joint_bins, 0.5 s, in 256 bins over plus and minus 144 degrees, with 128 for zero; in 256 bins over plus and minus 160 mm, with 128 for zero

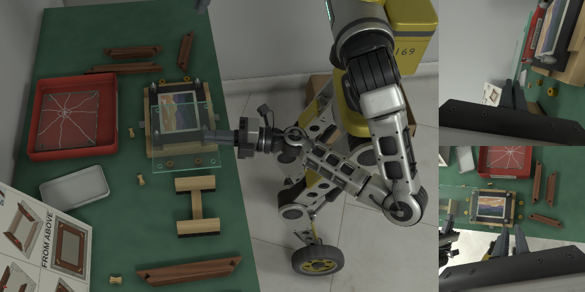R joints 119 36 -93 113 -81 80 -127, 425 -68 1129, 35 17 -92, 43 -90 0, 13. L joints -28 39 -16 136 -59 -33 -9, 399 221 958, 100 -7 0, 0 -1 -100, 4. Torso joints 417. Base. Camera 373 918 1834, 0 -61 -80, -100 0 0

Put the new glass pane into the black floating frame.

128 128 128 128 128 128 128 30 142 110 110 120 125 120 113 0 128 128 128 128
